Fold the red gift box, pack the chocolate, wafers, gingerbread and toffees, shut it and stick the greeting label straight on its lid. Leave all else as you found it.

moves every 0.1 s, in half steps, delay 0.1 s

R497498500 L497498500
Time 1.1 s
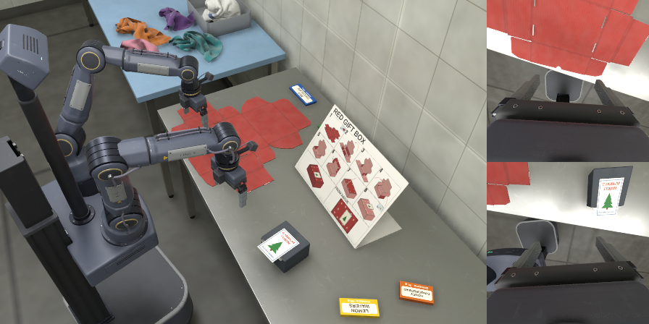C546 R481766478500600500564500423110e408697451 L445780580500600500564500423110e369705577

R497504500 L497504500
R497514500e501516501 L497516500e500516500
R497522500e500528500 L497524500e500528500
R497520500e500526500 L497520500e500526500
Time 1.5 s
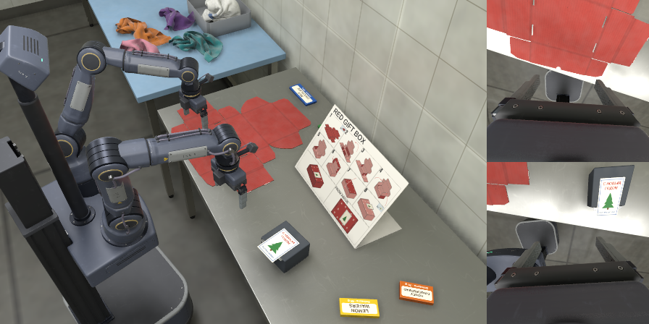C546 R481769478500600500564500423110e408698451 L445783580500600500564500423110e369706577

hold
hold
hold
hold
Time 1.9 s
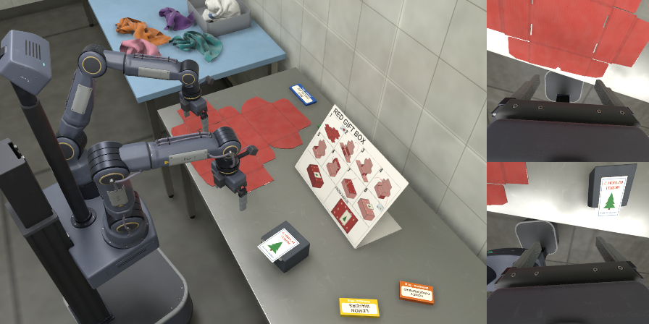C546 R481771478500600500564500423110e408701451 L445784580500600500564500423110e369709577

B500502498
B502512489
B506527475
B509541462
B511549455
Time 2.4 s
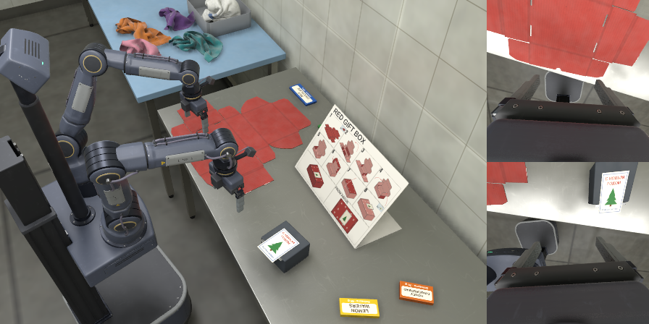C546 R478771478500600500561501421110e404701454 L446784581500600500561500421110e369709581

B510546458
B508537465
L500500497 B504521480
hold
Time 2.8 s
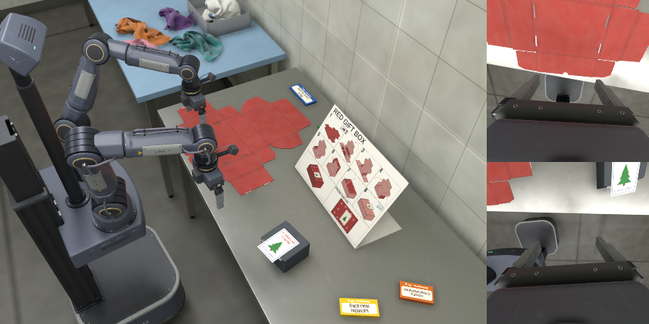C546 R464770482500600500551500414110e387701467 L445784588500600500551500414110e370709597

hold
hold
hold
hold
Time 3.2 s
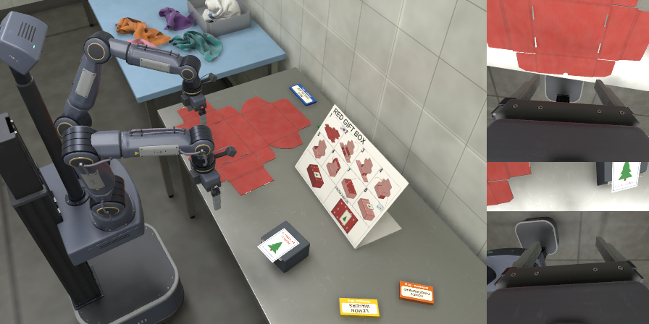C546 R464771481500600500550500413110e387701467 L446784587500600500550500413110e370709597

R514516530500484500490 L504520540500500500484
R532536560500468500480 L513542577500500500469
R542544576500462500500 L517554596
R539542576500462500477 L515552594499500499460
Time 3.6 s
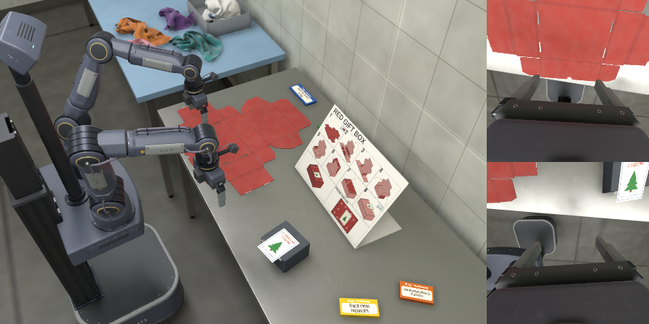C546 R467775487499600500560500420103e393702468 L447789595500600500550500414110e371711600

R536542573501462499500 L514550596500500497460
R536544573500462497490 L515550594501500499460
R539544573500460497500 L517550596500500500466
R539542573501462499490 L515550594500500500461
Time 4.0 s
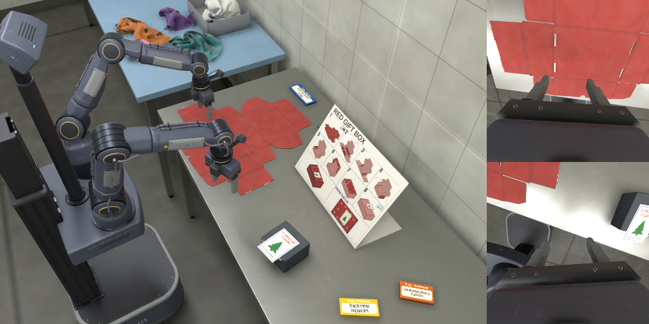C546 R476784503499600500580500440070e407704472 L451800615500600500550500413070e377717608

R539542573501462499500 L514550593
R539544573500462500490 L517552593501500499460
R539542573500462500500 L517550593501500499460
R540544574501460499490 L515552594501500499460
